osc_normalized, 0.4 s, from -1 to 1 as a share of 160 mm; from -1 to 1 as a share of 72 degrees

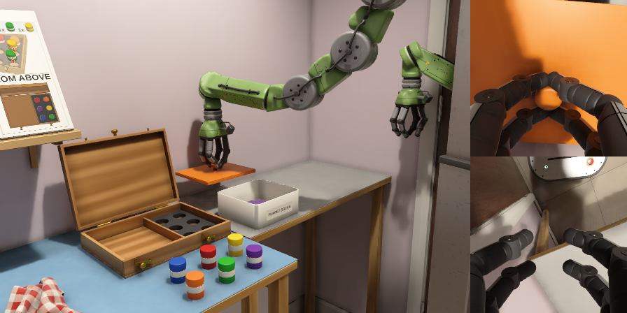R 291 -127 200, 0 0 -100, 8 100 0, 29, tips 18 -22 147, 18 22 146, -18 23 146, -18 -22 146. L 496 496 125, 0 0 -100, -34 94 -1, 0, tips 19 5 146, 18 -6 146, -18 -6 145, -18 6 146. Base. Camera -759 970 473, 89 -39 -24, -41 -91 -3

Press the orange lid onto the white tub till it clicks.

[0.000, 0.000, 0.000, 0.000, 0.000, 0.000, 0.55, 0.000, 0.000, 0.000, 0.000, 0.000, 0.000, 0.000, 0.000, 0.000, 0.000, 0.000, 0.000, -0.060, -0.019, -0.003, 0.000, 0.000, 0.000, 1.00, 0.000, 0.000, 0.000, 0.000, 0.000, 0.000, 0.000, 0.000, 0.000, 0.000, 0.000, 0.000, 0.000, 0.000, 0.000]
